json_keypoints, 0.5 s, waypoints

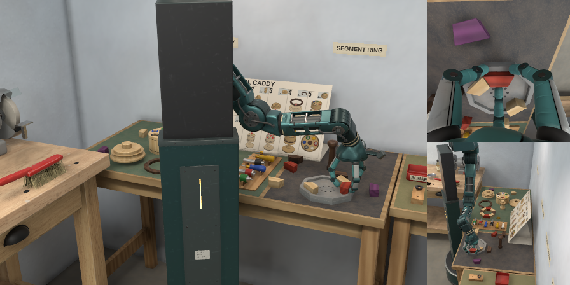R -67 -488 39, 0 1 -100, -52 85 1, 48, tips 0 -31 152, 26 15 152, -31 18 152. Base. Camera -1546 22 760, 94 -4 -35, -5 -100 -2
{"arm": {"points": [-66.5, -488.4, 159.4, -49.1, -516.6, 39.1, -84.7, -458.4, 39.6], "thumb": [0.0, -30.6, 152.0], "index": [26.5, 15.3, 152.0], "middle": [-31.3, 18.1, 152.1]}, "base": [0.0, 0.0, 0.000]}

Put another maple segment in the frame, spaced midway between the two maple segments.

{"arm": {"points": [-63.7, -476.4, 207.5, -46.4, -518.4, 89.8, -86.5, -451.8, 85.9], "thumb": [0.0, -37.6, 152.0], "index": [32.5, 18.3, 152.0], "middle": [-32.1, 18.9, 152.6]}}
